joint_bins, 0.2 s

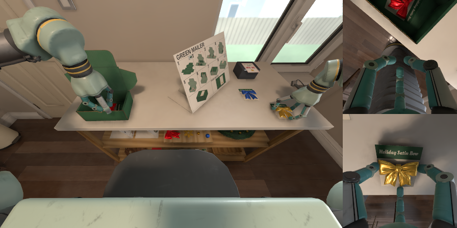R joints 103 66 -118 60 -105 94 -97, 482 -610 22, 0 0 -100, -50 -87 0, 79, tips 0 -56 147, 42 26 147, -31 19 146. L joints 110 55 -92 123 -112 118 10, 390 249 161, 0 0 -100, 94 -34 0, 21, tips 0 19 147, 16 -9 146, -16 -9 146. Torso joints 280. Base. Head 0 52. Camera 101 -1 488, 62 0 -79, 0 -100 0

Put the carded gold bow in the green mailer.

151 127 123 129 117 152 118 114 128 128 128 128 128 128 128 127 128 128 128 128 128 128 128 128 38 128 128 128 128 128 128 128 128 128 128 128 128 128 128 128
